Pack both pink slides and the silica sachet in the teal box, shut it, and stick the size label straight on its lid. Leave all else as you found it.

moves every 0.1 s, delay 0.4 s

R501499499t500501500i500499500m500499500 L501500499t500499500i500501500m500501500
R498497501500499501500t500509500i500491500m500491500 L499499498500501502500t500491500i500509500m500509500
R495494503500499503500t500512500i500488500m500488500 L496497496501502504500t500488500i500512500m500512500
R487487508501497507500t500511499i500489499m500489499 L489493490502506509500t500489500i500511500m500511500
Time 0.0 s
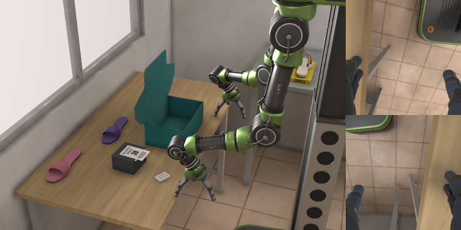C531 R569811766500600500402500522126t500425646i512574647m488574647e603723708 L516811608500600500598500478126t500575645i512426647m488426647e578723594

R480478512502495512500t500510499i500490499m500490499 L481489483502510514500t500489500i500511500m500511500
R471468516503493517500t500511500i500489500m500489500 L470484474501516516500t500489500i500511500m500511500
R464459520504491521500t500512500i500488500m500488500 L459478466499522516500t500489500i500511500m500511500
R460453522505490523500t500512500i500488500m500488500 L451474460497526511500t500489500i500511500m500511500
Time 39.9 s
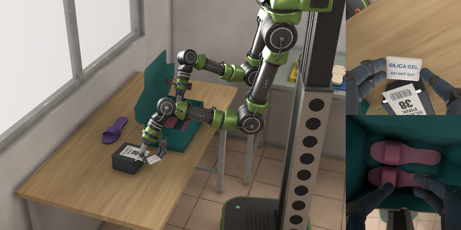C531 R501773728479596515503485599030t500476645i512524646m488523646e592746755 L475786646498600503420500440053t500535645i512465646m488465647e575746650

R507494531517469513500t500498501i500501501m500501501 L510482575502498501500
R507492531517468513500 L514483574503499501500
R507491531517468512500i500501500 L516484573503500501500
R506489531517468512500 L519488573503500501500
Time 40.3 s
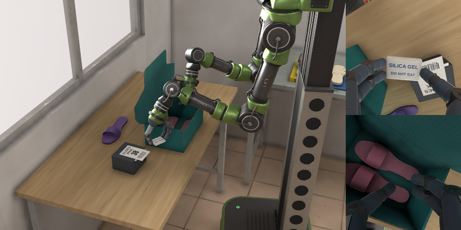C531 R502771740456587521471464589022t500481644i512520646m488519646e602747758 L478778671496600505422499437053t500535645i512465646m488465647e574746655

R505489531518469511500 L519491573
R504487532518469511500 L519497574503500501500
R503486532519469510500 L518501574
R503486532519469509500 L519505573502500502500
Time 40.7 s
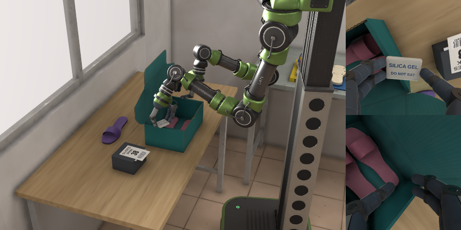C531 R504769750438576518451444567027t500477645i512522647m488521647e609747759 L483774694494600507423500436053t500535645i512465646m488465647e572745660

R504486532519469509500 L519506571502500503500
R505487532519469508500 L518507564503500503500
R506487531520469507500 L516506554503500503500
R507487530521468506500 L511508539
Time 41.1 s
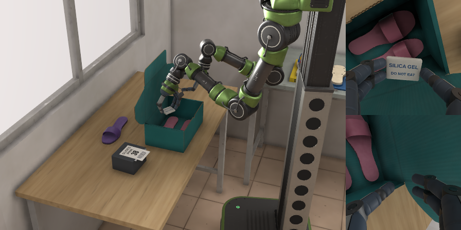C531 R505764761424564506440426531027t500477645i512522647m488521647e616747758 L489773720493599509423500436053t500535645i512465646m488465647e569742669

R507488528521468506500 L507512525502501501500
R507488528521469506500 L501522513
R506488527521469506500 L496532506
R506488526521469506500 L493541503501500500500
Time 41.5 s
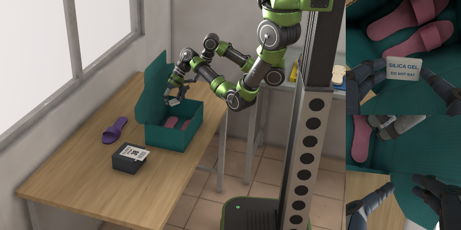C531 R506759773419557490443418490027t500477645i512522647m488521647e618747755 L495775743489599511423499436053t500535645i512465646m488465647e567739680

R505488525521469506500 L491547502
R504488524521469506500 L493548501
R502488523522470506500 L495546500
R501488522522470507500 L498539499
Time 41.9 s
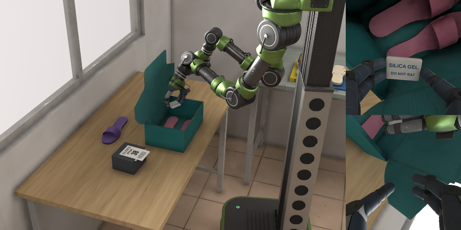C531 R509755783422556473461422450027t500477645i512522647m488521647e616747754 L495784748489599512423499437053t500535645i512465646m488465647e567737683

R499488520523470507500 L500531499
R497489520523470507500 L501521499
R495490519523470507500 L501513499
R492491517522470507500
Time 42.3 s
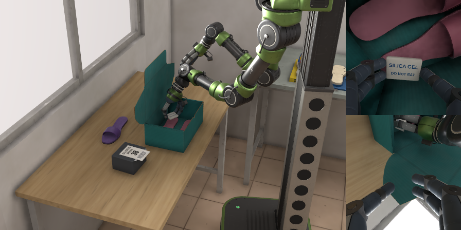C531 R510751791431560460491437423027t500477645i512522647m488521647e610747756 L492801749489599513423499437053t500535645i512465646m488465647e565736684

R489492515522470507500 L500502499
R486494512521470507500
R483495510521471507500
R483496506518474507500
